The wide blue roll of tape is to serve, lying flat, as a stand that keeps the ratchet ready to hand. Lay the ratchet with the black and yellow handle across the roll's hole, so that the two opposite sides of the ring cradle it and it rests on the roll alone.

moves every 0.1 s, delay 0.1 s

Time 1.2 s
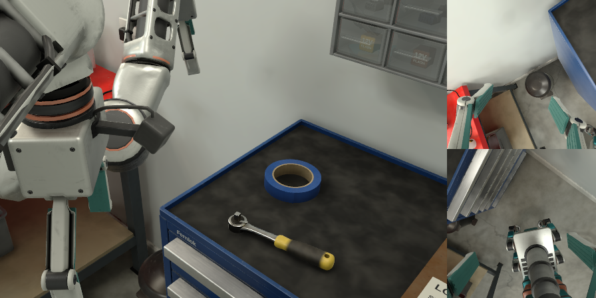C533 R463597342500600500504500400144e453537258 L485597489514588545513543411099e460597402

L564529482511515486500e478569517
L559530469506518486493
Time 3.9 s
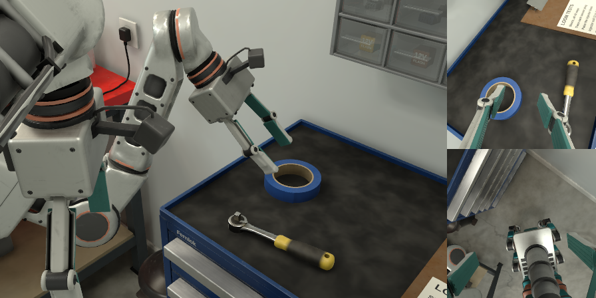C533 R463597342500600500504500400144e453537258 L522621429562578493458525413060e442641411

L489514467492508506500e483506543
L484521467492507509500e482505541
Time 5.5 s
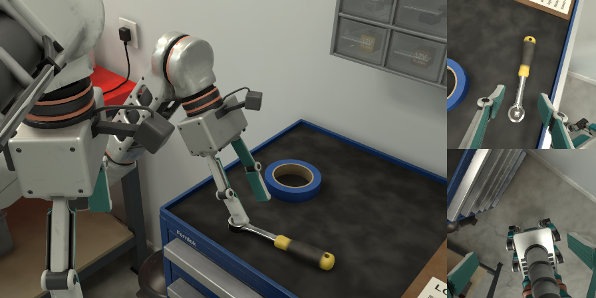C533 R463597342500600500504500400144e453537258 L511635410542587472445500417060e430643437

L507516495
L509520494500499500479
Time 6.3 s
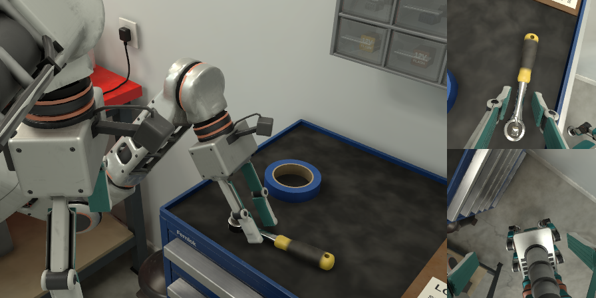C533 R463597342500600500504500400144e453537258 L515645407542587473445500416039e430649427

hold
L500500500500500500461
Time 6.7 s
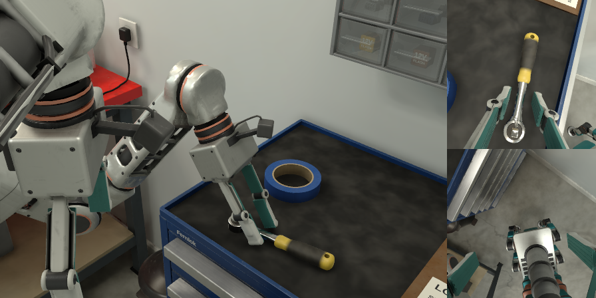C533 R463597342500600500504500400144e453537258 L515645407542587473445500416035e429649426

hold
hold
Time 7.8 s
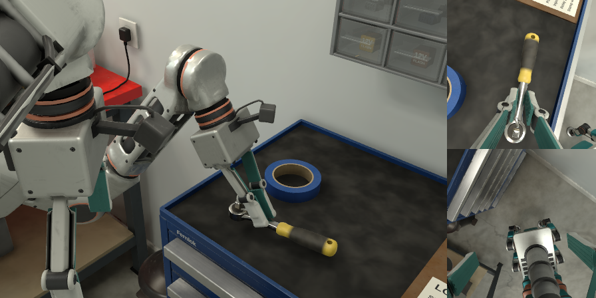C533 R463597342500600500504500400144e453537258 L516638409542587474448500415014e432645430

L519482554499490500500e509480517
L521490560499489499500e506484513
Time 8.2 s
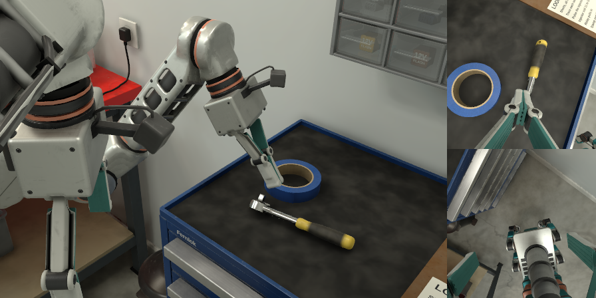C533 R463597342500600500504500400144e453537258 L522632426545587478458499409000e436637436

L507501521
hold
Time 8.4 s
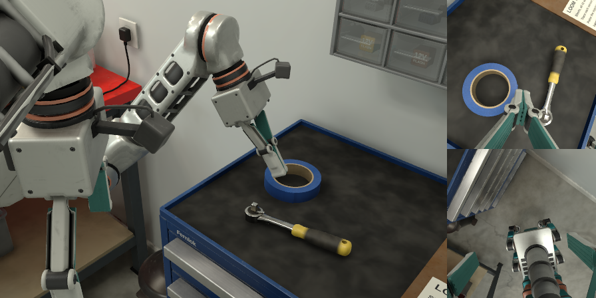C533 R463597342500600500504500400144e453537258 L525632433546587480462499408000e436635437

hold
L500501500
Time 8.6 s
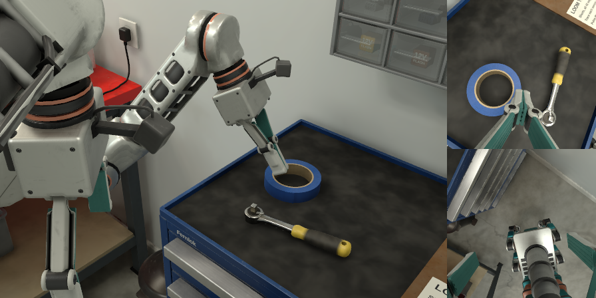C533 R463597342500600500504500400144e453537258 L525632434546587481463500407000e436635438

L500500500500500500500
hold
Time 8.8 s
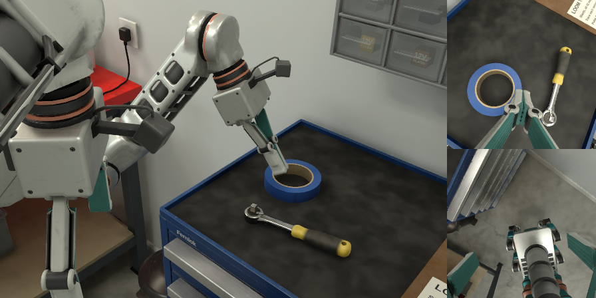C533 R463597342500600500504500400144e453537258 L525632434546587481463500407000e436635438

L500499498500501500540
L499499493500502501540
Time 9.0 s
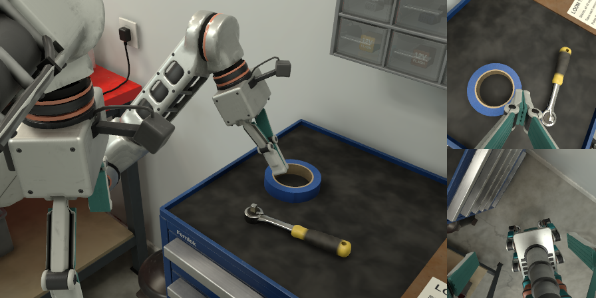C533 R463597342500600500504500400144e453537258 L525632434546587481463500407000e436635437

L498499485501503503540
L497498475502505504540
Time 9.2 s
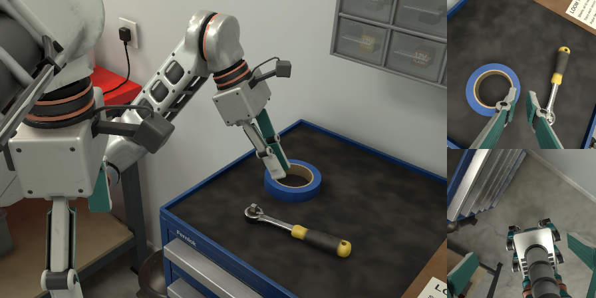C533 R463597342500600500504500400144e453537258 L525632433545587481462500408032e437635437

L496499467503507506519
L495502459504510507500
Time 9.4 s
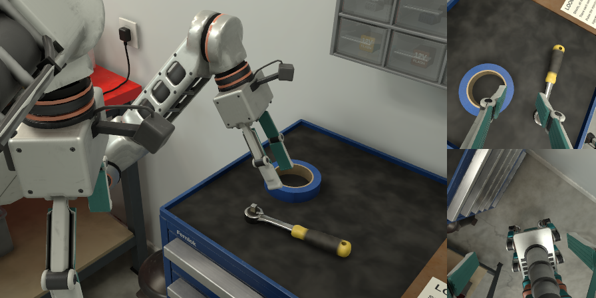C533 R463597342500600500504500400144e453537258 L524631429543588481459500409060e437634438

L496510457504510507500
L498520463503509506500
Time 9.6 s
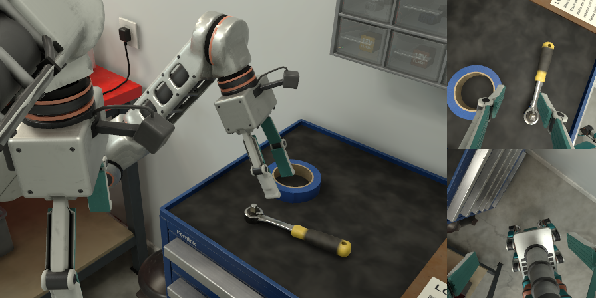C533 R463597342500600500504500400144e453537258 L523632422538591481454500411060e439632437

L500528474502506504479e500509487
L501530485501504503500
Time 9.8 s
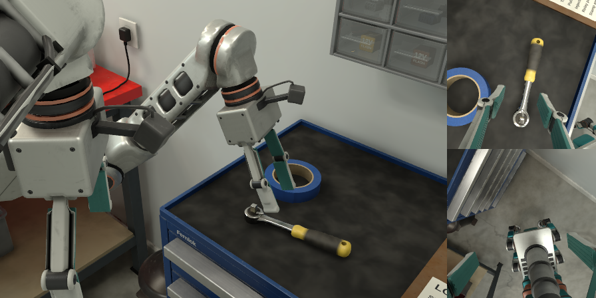C533 R463597342500600500504500400144e453537258 L523635416534592481450501413060e440632436

L502528493
L502522497
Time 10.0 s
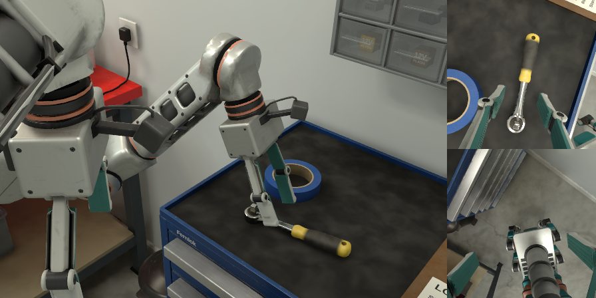C533 R463597342500600500504500400144e453537258 L523640414532593481448500415052e439634434

L502516498
hold
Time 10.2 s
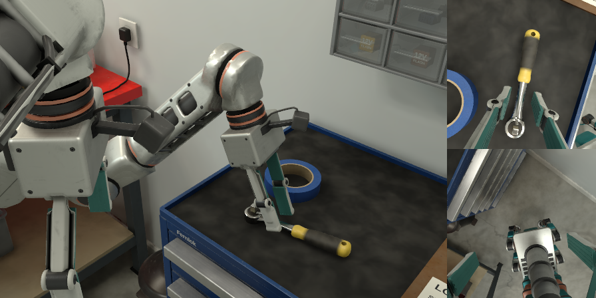C533 R463597342500600500504500400144e453537258 L524644413532593480448500415039e439636432

L500504500
hold
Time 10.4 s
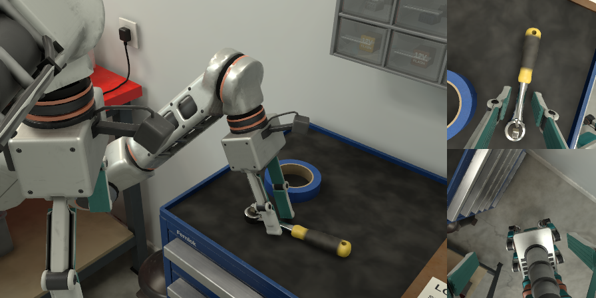C533 R463597342500600500504500400144e453537258 L524645413532593480448500415039e438637431

L500500500500500500461
hold
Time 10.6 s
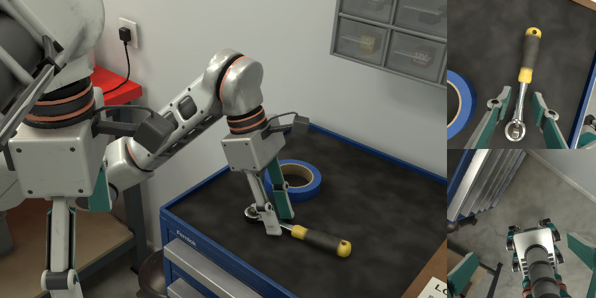C533 R463597342500600500504500400144e453537258 L524645413532593481448500415039e438638430

hold
hold
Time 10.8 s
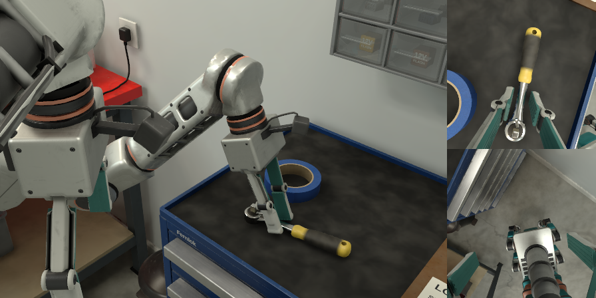C533 R463597342500600500504500400144e453537258 L524645413532593481448500415018e438638430

hold
hold
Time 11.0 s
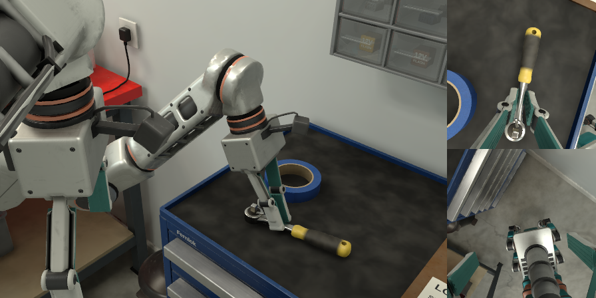C533 R463597342500600500504500400144e453537258 L524645413532593480448500415014e438638430

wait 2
L500493500
L500485502
L502473507500498500500
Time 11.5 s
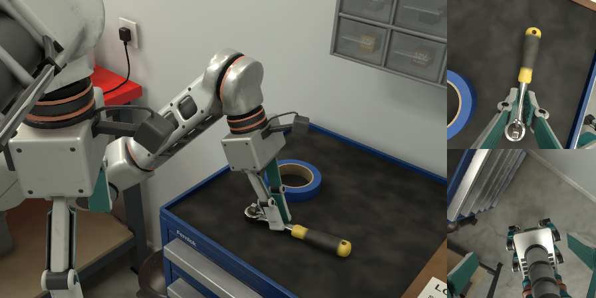C533 R463597342500600500504500400144e453537258 L524645413532593481448500415014e438638430

L503465516500496500500
L506466533500493500500
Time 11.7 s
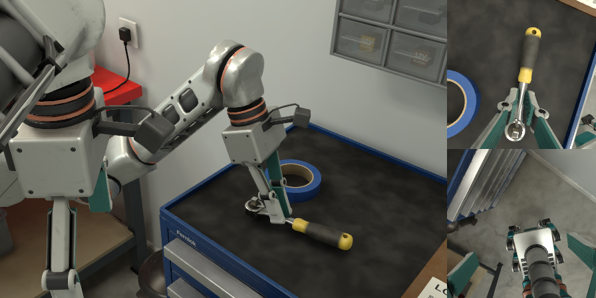C533 R463597342500600500504500400144e453537258 L524640414532593481449500414014e439635432

L509474549500492500500
L511485558500491500500e502480520
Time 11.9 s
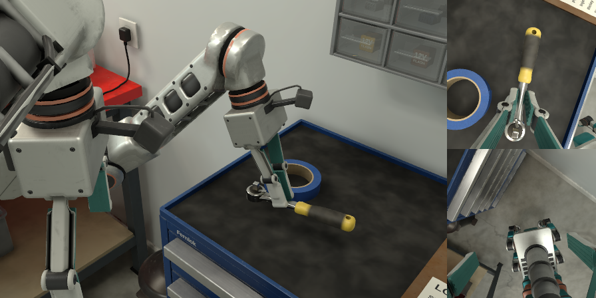C533 R463597342500600500504500400144e453537258 L525635419532593482452500412014e441631435

L511494560500492500500e500485517
L510499554500492500500e499489513
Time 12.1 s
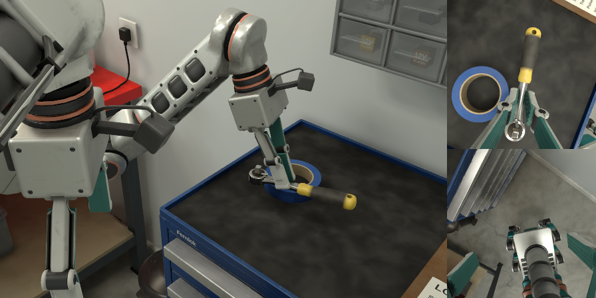C533 R463597342500600500504500400144e453537258 L527633427533593483455500411014e442627438

L508502545500494499500
L506503534501495499500
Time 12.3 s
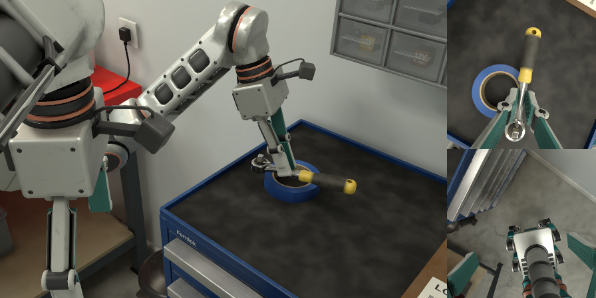C533 R463597342500600500504500400144e453537258 L529633438533593484460499408014e442625440

L504505523
L502504513
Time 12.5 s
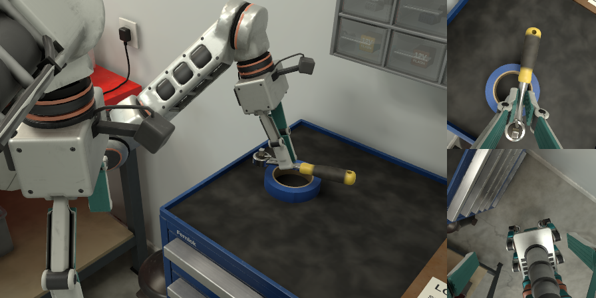C533 R463597342500600500504500400144e453537258 L530633442534593485462499408014e441624441

hold
hold
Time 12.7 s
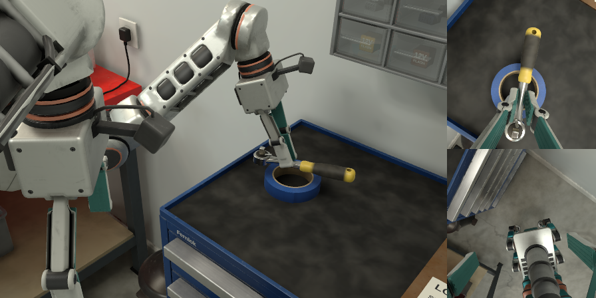C533 R463597342500600500504500400144e453537258 L530634445534593486463500407014e441624441

hold
L500499500
hold
L501501500
L501505500
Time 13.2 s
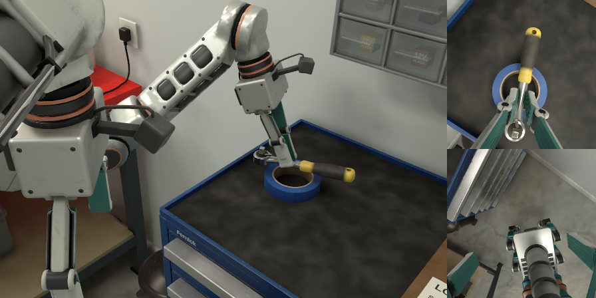C533 R463597342500600500504500400144e453537258 L530634446534593487463500407014e441624441

L502509500
L502511501e502507490
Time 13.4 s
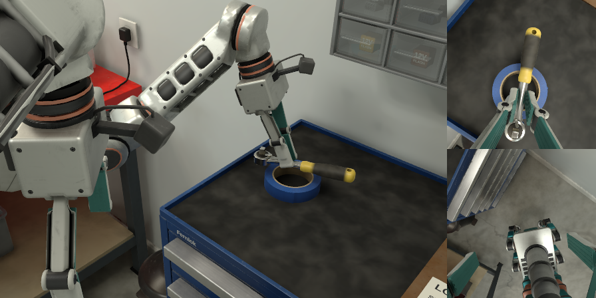C533 R463597342500600500504500400144e453537258 L530635446534593486463500407014e441624441

L501510501e502507489
L500509500e502507489
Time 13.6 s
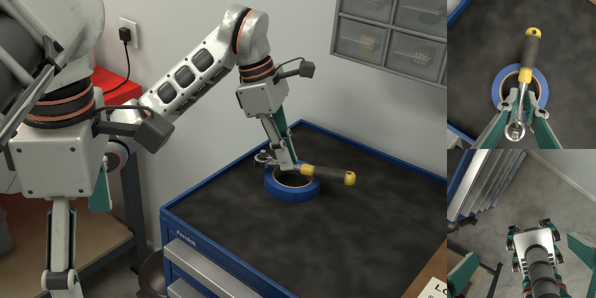C533 R463597342500600500504500400144e453537258 L531637446534593486463500407014e442625440

L500506499e501505492
L500503500
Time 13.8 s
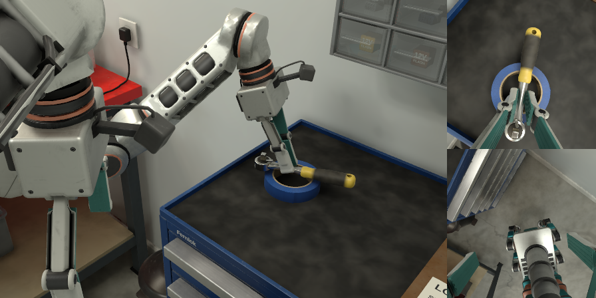C533 R463597342500600500504500400144e453537258 L531638446534593486463500407014e442627438

hold
hold
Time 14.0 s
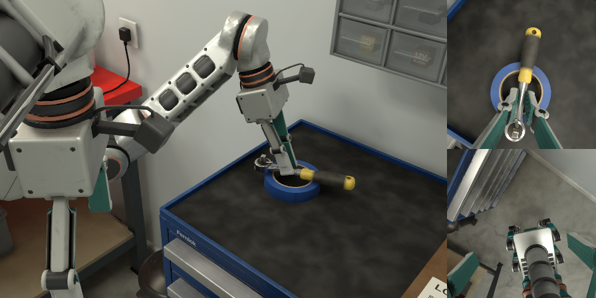C533 R463597342500600500504500400144e453537258 L531639446534593486463500407014e442627437

L500501500500500500529
hold
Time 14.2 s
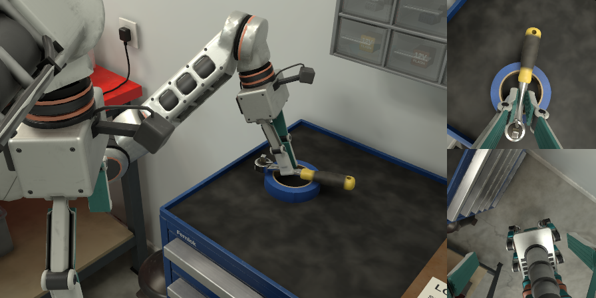C533 R463597342500600500504500400144e453537258 L531639446534593486463500407014e442627437

hold
hold
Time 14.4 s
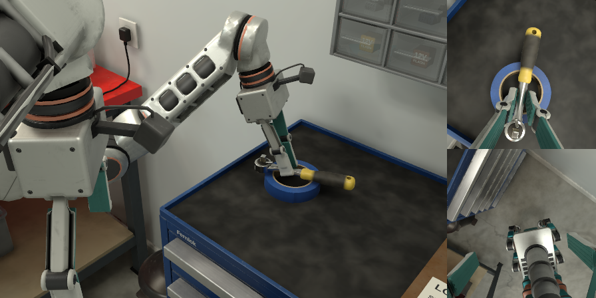C533 R463597342500600500504500400144e453537258 L531639446534593487463500407028e442627437

hold
hold
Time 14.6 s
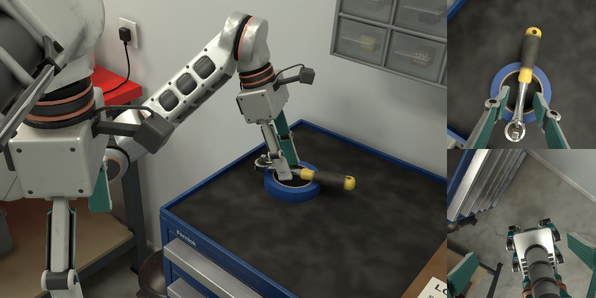C533 R463597342500600500504500400144e453537258 L531639446534593486463500407044e442627437

L500498500
L498492501
L495484502
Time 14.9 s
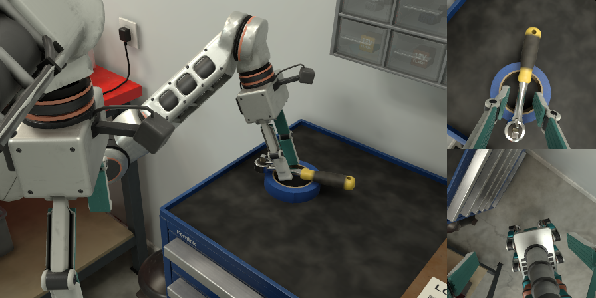C533 R463597342500600500504500400144e453537258 L531639446534593486463500407044e442627437

L488472505
L481464507500500500526
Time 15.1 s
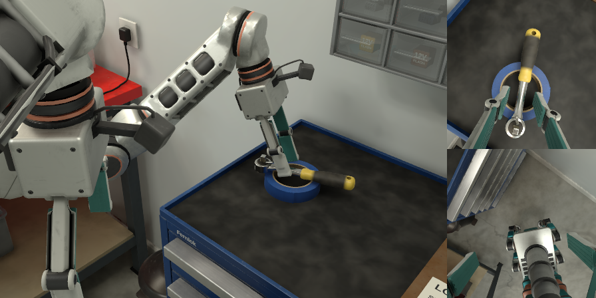C533 R463597342500600500504500400144e453537258 L530636446535593487463500407044e442626438

L477461510
L476464510
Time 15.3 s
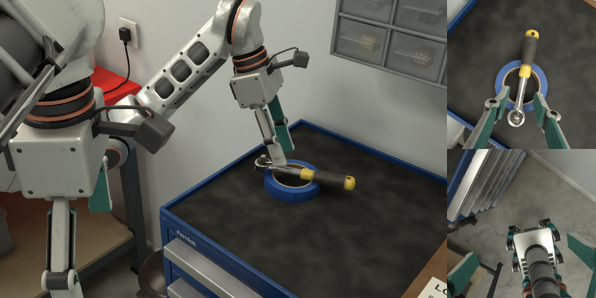C533 R463597342500600500504500400144e453537258 L527630447535593487463501407044e441624442

L479471508
L484480506
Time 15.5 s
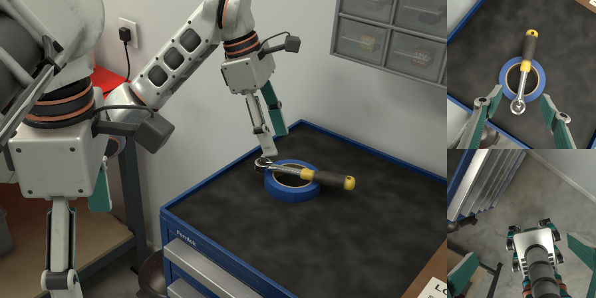C533 R463597342500600500504500400144e453537258 L524626449535593487463501407067e439621447

L490488503
hold
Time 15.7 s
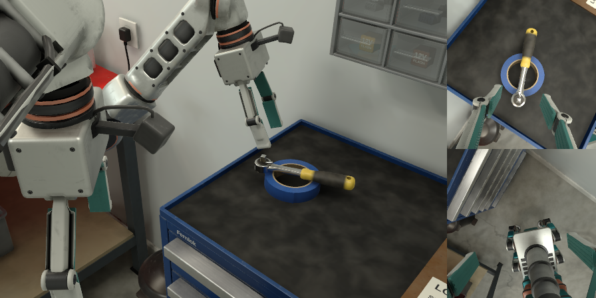C533 R463597342500600500504500400144e453537258 L521621450535593487463501407070e438619451

hold
hold
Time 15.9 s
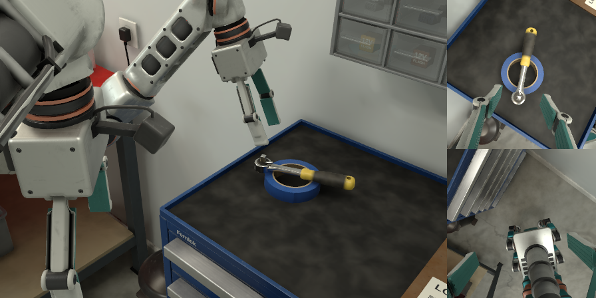C533 R463597342500600500504500400144e453537258 L520620450535593487463500407070e437618452

hold
hold
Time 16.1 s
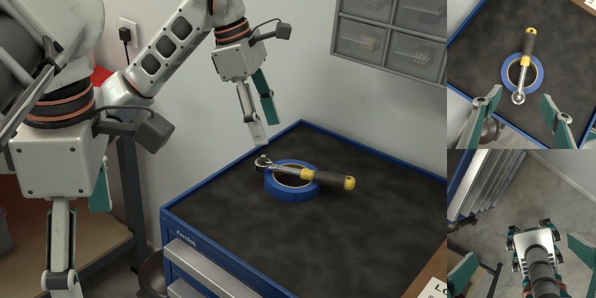C533 R463597342500600500504500400144e453537258 L520620450535593487463500407070e437618452

hold
hold
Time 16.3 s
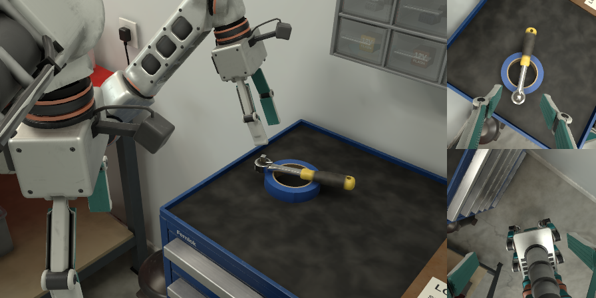C533 R463597342500600500504500400144e453537258 L520620450534593487463500407070e437618452

hold
hold
